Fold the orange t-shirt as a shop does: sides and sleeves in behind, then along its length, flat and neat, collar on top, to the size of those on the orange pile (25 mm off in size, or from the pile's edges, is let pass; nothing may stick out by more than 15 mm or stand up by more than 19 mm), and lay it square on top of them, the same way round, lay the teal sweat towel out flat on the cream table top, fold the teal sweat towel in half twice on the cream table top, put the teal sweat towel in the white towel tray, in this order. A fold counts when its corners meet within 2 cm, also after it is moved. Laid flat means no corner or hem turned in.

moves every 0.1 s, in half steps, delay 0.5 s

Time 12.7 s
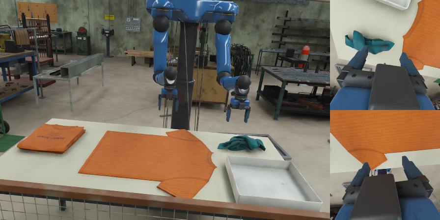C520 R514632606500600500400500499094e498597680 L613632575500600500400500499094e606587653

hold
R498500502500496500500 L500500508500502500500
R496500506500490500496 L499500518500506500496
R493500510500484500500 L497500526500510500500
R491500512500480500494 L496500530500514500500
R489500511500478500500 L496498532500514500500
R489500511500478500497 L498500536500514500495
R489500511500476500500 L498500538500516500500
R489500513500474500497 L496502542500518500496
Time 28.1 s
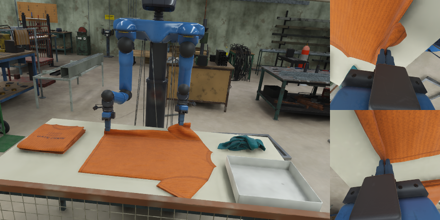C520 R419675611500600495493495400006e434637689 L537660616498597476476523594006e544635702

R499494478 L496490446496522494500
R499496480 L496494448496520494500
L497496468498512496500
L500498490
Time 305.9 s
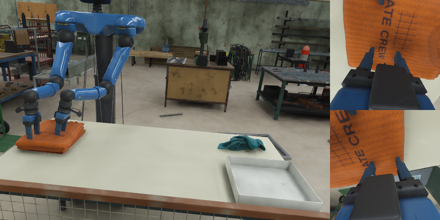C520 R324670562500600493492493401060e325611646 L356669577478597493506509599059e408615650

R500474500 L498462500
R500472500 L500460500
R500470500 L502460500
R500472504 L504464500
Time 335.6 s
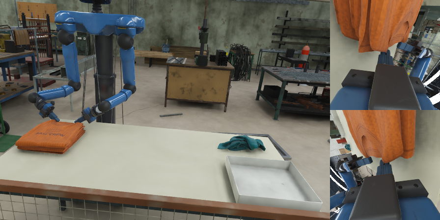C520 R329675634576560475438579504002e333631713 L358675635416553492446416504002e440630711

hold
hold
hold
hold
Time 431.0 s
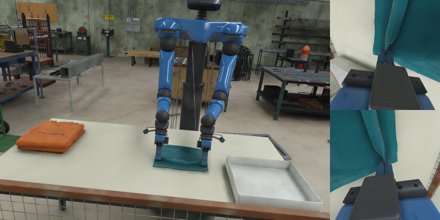C520 R503680538495593463489462408005e507620640 L564680531495593463511538592005e596614626

R497496484498500500500 L497496484498500500500
R497496482496500500537 L497496482496500500537
R497494478496500500500 L497494476496500500500
R497492474496500500513 L497494474496500500516
R497496476496500500500 L499494476496500500500
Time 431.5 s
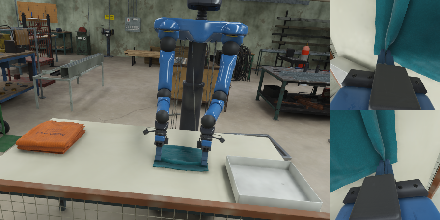C520 R502680538495593463489462408005e507619639 L564680530495593463511538592005e596614626

R497498478496500500500 L499496478496500502500
R497496478494500500500 L497498480494500502500
R497496482494500500500 L497498480
R497490486 L497490486498500500500
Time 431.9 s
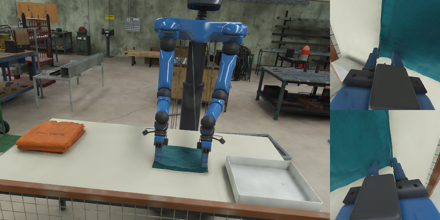C520 R502679533495592460489460409044e507618636 L563679525495592460511540591044e595611623

R500478488 L498476488
R500460494502500500500 L500462496
R500452502504500500500 L500452502502500500500
R500466504 L500466504
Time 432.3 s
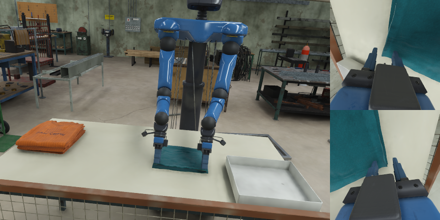C520 R501678528495590457489457410044e507615633 L563678521494590457511543590044e594608619

L500486502502500500500
hold
hold
R507496522504506498495 L496502504500504498497
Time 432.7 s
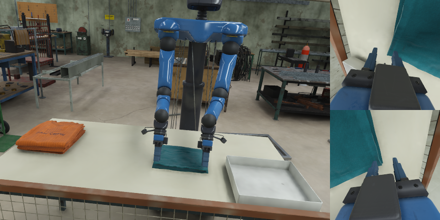C520 R501671526495590458489457410044e507614631 L563671519494590457511543590044e594607618

R514492546510512496489 L494500508500510496492
R518490559514514493500 L492500512502514494500
R520490567514516493480 L491500514502516494485
R521492571516520491500 L489500516502518494500
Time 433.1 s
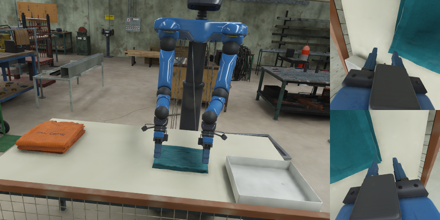C520 R501669526495591458489458410044e507614631 L563669519494591458511542590044e594607618

R523496573520522489484 L489502518502518494493
R523496573522522489500 L489502518502520494500
R523500571520524489495 L487502518502522494493
R522502565516528491500 L487500518502522492500
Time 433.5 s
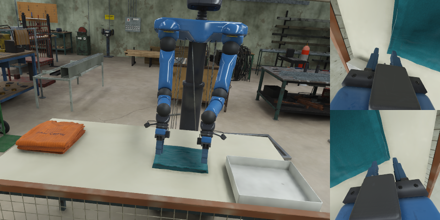C520 R505667538495594466478466409031e508618638 L561670521494591460521541589029e593608619

R522504559514530495500 L489502518504522492495
R520508553514528495500 L489502518504522494500
R518512547512528496496 L489502516502520494497
R513516540510526496500 L489502516502518494500
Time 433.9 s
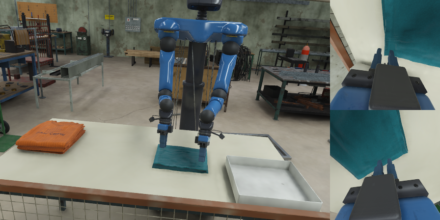C520 R509666552498598479462480410010e509621643 L559670525493592461534539586016e593609621

R511514534508524498495 L491502514502516494495
R511514528508520498500 L492500512502514496500
R509512518506516498500 L492500510500510496500
R504508510 L496500506500506498500
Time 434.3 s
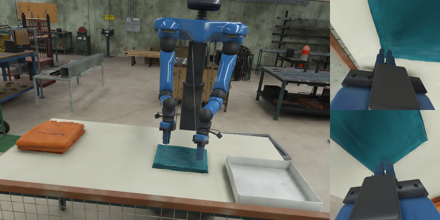C520 R513668565499599489443491418004e510624649 L556670529492593465550535579004e593610622

R502502504502502500500
hold
hold
R494498490498494500500 L504500494500498502500
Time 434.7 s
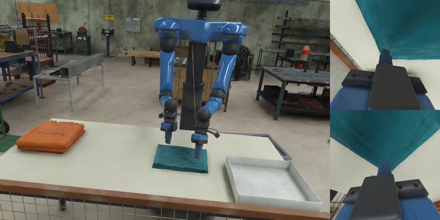C520 R516672572499600496429497430000e511626653 L554671532492594467561531573000e592611624

R489494478494490502500 L510498490500496504500
R487492470492486502500 L512498488500494504500
R487492464492484504500 L513500485500494504500
R485492461490482504500 L515502483500494506500
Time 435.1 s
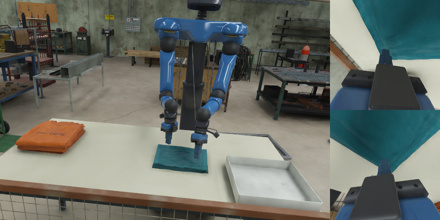C520 R516672572499600497428497431000e511626653 L554671532491594467562531572000e592611624

R482494457490478504500 L515504483500494506500
R480494453490478504500 L513504483500492508500
R480496449488476504500 L513504483500492508500
R480496445486476505500 L513504483500492508500
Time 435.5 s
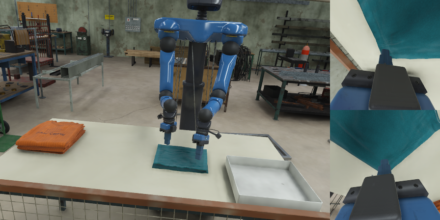C520 R514671566498600492435492424000e510625650 L556671529490594467558533574000e593610622

R480498443488476506500 L511506486500492508500
R480498441488474506500 L509506486500492508500
R478500439486474507500 L510508488500492508500
R478506437486476509500 L508510490500492506500
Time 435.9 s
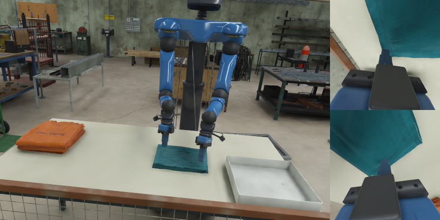C520 R510670556497599483450484415000e509622645 L559672525486593466552536577000e595609620

R478512437488478508500 L504512492500494504500
R480516441488480508500 L502514490
R484522451488482508500 L504520492
R491528464492486506500 L504522496
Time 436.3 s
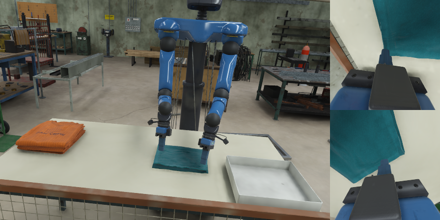C520 R505670542497596474468474409000e508618638 L562674522483592466545538581000e597607617

R497532478494492502500 L502522496
R500534488 L502520498
R500536494 L502516498
R500522496 L500510500
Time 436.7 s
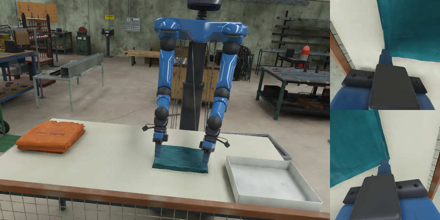C520 R501673529495594465484465408000e506613630 L562677520482592465542539582000e596605615

R500508500500500502500
hold
hold
hold
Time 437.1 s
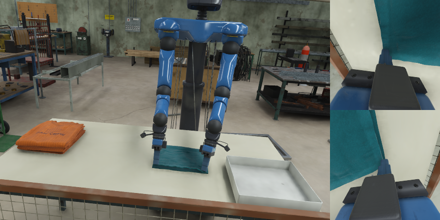C520 R500681526496593463488462408000e506610626 L563682519482592465542539582000e596602612

R500484502502500500500
R500468506
R502466510504502498500
R503474514506506498500
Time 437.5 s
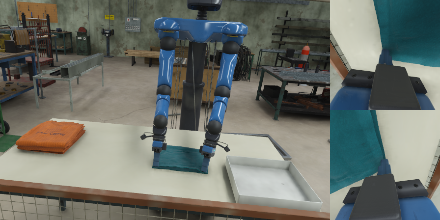C520 R500682526495593463488462408000e506609625 L563682519482592465542539582000e596602612

R501478520506512498500
R503484528508518496500
R505486538508520496500
R510488546510522496500
